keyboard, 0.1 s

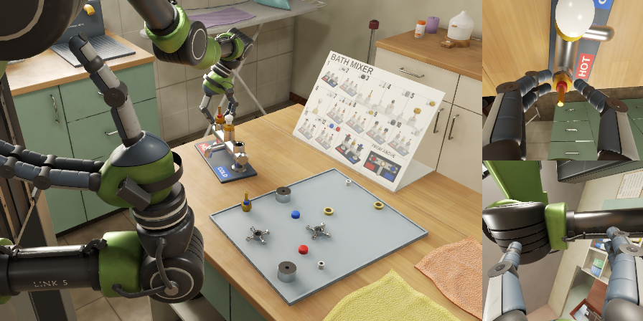R -192 202 422, -72 -69 -5, -69 72 -6, 126, tips 0 -75 146, 12 74 147, -12 74 147. L -68 696 1369, 3 100 3, -90 4 -44, 34, tips 0 26 145, 12 -25 146, -12 -25 146. Base. Camera 1666, 0 53 85, 100 0 0

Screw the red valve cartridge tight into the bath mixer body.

L> a1 q4
